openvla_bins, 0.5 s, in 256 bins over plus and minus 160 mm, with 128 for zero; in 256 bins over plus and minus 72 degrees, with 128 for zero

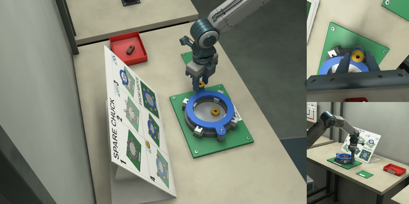R 165 -62 1155, 6 64 77, 72 -56 41, 38. Base. Camera 938, -6 -64 -77

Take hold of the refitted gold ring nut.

128 128 128 123 75 64 89 128 128 128
